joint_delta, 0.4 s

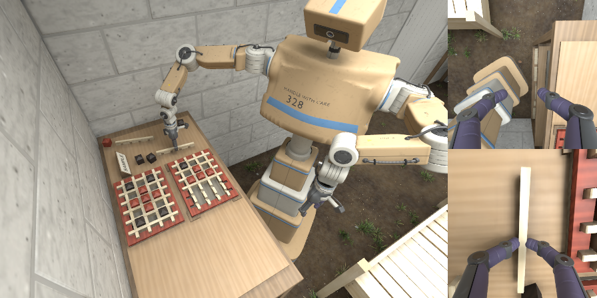R joints 87 73 -124 81 -53 4 48, 294 -568 840, 0 0 -100, 61 79 0, 6, tips 0 -11 145, 0 11 146. L joints 105 14 -112 103 -69 9 -31, 368 143 977, 0 0 -100, 88 -47 0, 45, tips 0 31 146, 0 -31 146. Torso joints 576. Base. Camera 879 82 1718, -59 -35 -73, -53 85 1

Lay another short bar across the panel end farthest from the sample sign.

R590535544581372472526494t500518491i500474486 L500500500500500500499499t500500500i500500500 B500500500
